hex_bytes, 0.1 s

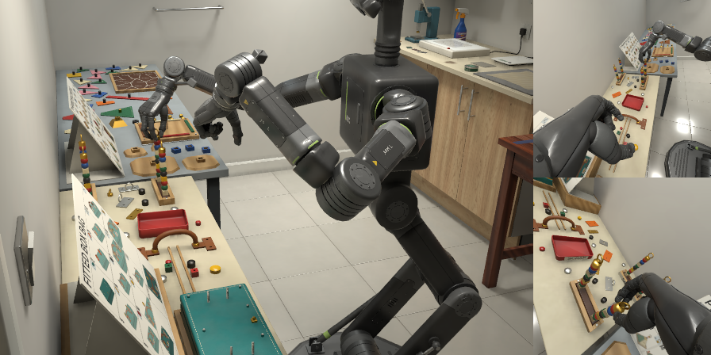R -345 642 1774, 1 100 0, -62 1 -78, 15, tips 14 33 124, 24 62 125, 6 63 125, -10 40 62, -21 40 56. L -88 451 1236, 23 92 32, 84 -2 -54, 29, tips 15 -16 124, 15 -78 125, 6 -44 74, -10 -41 66, -22 -39 59. Base. Camera 826, 0 41 91, 100 -1 0

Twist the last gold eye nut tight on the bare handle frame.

80C7F580B803816A94FF08008008008008008008008008008018007ED7FB7FF7EB800800800800800800B14800800800800800800800800800800800800800800800800800800
